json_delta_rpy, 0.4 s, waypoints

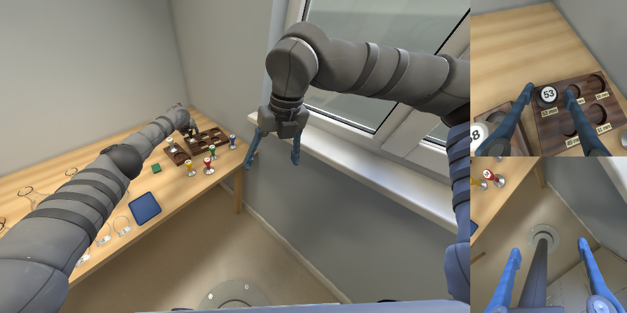R 400 -115 309, 0 0 -100, 10 -100 0, 124. L 869 237 79, 61 6 -79, 11 -99 1, 66. Camera 101 -3 629, 71 -2 -70, -3 -100 0

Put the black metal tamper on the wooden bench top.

{"left": {"position": {"x": 0.8, "y": -0.2, "z": 0.4}, "rotation": {"roll": 0.6, "pitch": -0.1, "yaw": 0.1}, "grip": 0.00}}
